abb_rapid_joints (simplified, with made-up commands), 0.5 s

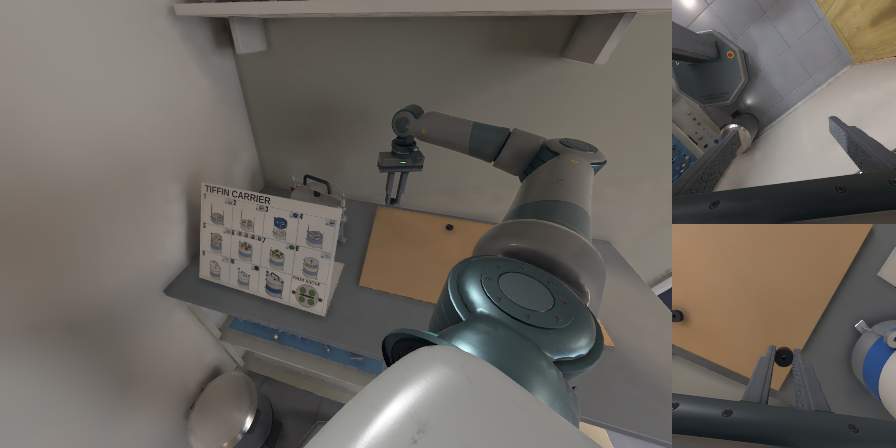R joints 86 92 -82 102 -90 94 -128, 427 -646 1011, 0 -1 -100, 67 74 -1, 24. L joints 61 127 -39 129 121 -99 12, 198 553 1194, 0 0 -100, 0 100 0, 128. Torso joints 727. Base. Head -45 41. Camera 111 -60 1460, 53 -53 -66, -70 -71 0
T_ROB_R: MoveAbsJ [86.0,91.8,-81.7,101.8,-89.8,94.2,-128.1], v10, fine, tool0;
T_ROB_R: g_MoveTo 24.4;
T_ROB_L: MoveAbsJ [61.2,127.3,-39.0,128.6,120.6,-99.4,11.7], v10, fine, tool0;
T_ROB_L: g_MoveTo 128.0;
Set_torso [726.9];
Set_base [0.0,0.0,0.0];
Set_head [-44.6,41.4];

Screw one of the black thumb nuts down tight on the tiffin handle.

T_ROB_R: MoveAbsJ [90.6,82.1,-75.0,105.2,-86.1,104.8,-138.9], v300, fine, tool0;
T_ROB_R: g_MoveTo 16.6;
Set_base [0.1,0.2,0.0];
